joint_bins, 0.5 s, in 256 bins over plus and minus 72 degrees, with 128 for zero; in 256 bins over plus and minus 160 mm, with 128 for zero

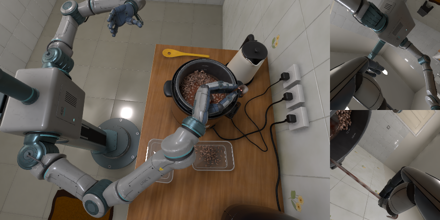R joints 88 36 127 72 106 38 53, 734 -80 1337, 96 26 4, -26 95 14, 0, tips 12 37 123, 20 49 119, 7 51 124, -13 50 120, -27 51 106. L joints 100 89 90 96 57 -120 -135, 406 269 1241, 35 -90 26, 94 35 -4, 93, tips 15 10 122, 22 -104 119, 4 -105 123, -13 -105 120, -28 -102 98. Torso joints 787. Camera 550 -272 1754, -1 33 -94, 100 -5 -2

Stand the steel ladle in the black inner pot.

116 131 134 134 138 118 128 0 128 128 128 128 128 128 129 123 126 128 128 128 128 128 128 128 128 128 128 128 128 128 255 128 128 128 128 128 128 128 128 128 128 128 128 128 128 128 127
